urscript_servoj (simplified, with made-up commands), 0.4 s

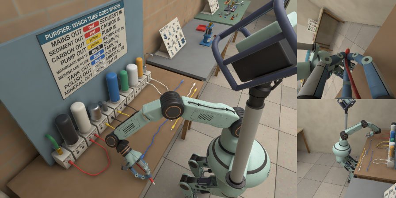R joints -35 55 68 33 97 33, 261 395 855, -87 12 -47, 47 -6 -88, 2, tips 0 -10 148, 6 7 146, -6 6 146. Torso joints 204. Base. Camera 48 754 1766, 37 -63 -68, -86 -51 0
servoj([-0.6111, 0.9669, 1.1935, 0.5749, 1.6971, 0.5815])
rq_move(251)
set_thumb([0.000, -0.010, 0.148])
set_index([0.006, 0.007, 0.146])
set_middle([-0.006, 0.006, 0.146])
set_torso([0.204])
set_base([0.000, 0.000, 0.0000])

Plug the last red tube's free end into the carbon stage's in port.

servoj([-0.6089, 0.9295, 1.2313, 0.5822, 1.6477, 0.6159])
rq_move(255)
set_thumb([0.000, -0.003, 0.144])
set_index([0.005, 0.003, 0.145])
set_middle([-0.004, 0.003, 0.145])
